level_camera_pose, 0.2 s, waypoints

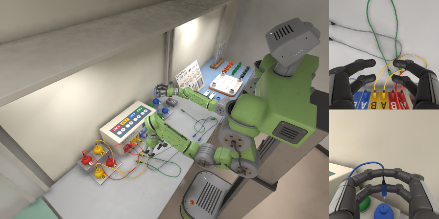R -48 791 1079, -99 3 17, 17 -1 99, 0, tips 19 -7 130, 18 5 130, -18 10 129, -18 -11 129. L -39 877 574, -1 100 0, -58 -1 -81, 33, tips 19 25 131, 18 -25 130, -18 -25 131, -18 25 130. Base. Camera 977, 2 68 73, 100 -3 0
R488698520401503517517499599000t500500500i500500500m500500500r500500500 L490719393499600500442499419033t500500500i500500500m500500500r500500500 B500500500

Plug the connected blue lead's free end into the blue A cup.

R487703520402501519519501598000t500519485i500472475m500473480r500528479 Lt500500501m500499500
